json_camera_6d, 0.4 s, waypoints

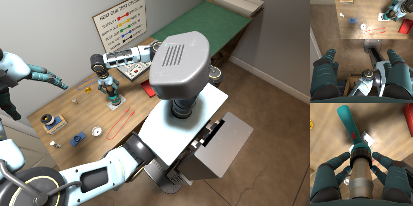R -274 -84 883, 1 49 87, 100 2 -2, 47, tips 19 -32 131, 19 32 131, -19 32 131, -19 -32 131. L -321 -19 391, 1 49 87, 70 -63 35, 112, tips 19 66 131, 19 -66 131, -19 -66 131, -19 66 131. Base. Camera 887, -1 -49 -87
{"right": {"position": [-0.274, -0.084, 0.883], "rotation": [0.024, -0.869, 0.493, 1.000, 0.017, -0.020], "gripper": 0.047, "thumb": [0.019, -0.032, 0.131], "index": [0.019, 0.032, 0.131], "middle": [-0.019, 0.032, 0.131], "ring": [-0.019, -0.032, 0.131]}, "left": {"position": [-0.321, -0.019, 0.391], "rotation": [-0.716, -0.605, 0.348, 0.698, -0.627, 0.346], "gripper": 0.112, "thumb": [0.019, 0.066, 0.131], "index": [0.019, -0.066, 0.131], "middle": [-0.019, -0.066, 0.131], "ring": [-0.019, 0.066, 0.131]}, "base": [0.000, 0.000, 0.000]}

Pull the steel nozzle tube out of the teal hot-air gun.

{"right": {"position": [-0.275, -0.090, 0.870], "rotation": [0.026, -0.870, 0.493, 1.000, 0.018, -0.021], "gripper": 0.041, "thumb": [0.019, -0.026, 0.131], "index": [0.019, 0.026, 0.131], "middle": [-0.019, 0.026, 0.131], "ring": [-0.019, -0.026, 0.131]}, "left": {"position": [-0.321, -0.019, 0.390], "rotation": [-0.716, -0.606, 0.346, 0.698, -0.627, 0.347], "gripper": 0.112, "thumb": [0.019, 0.066, 0.131], "index": [0.019, -0.066, 0.131], "middle": [-0.019, -0.066, 0.131], "ring": [-0.019, 0.066, 0.131]}, "base": [0.000, 0.000, 0.000]}
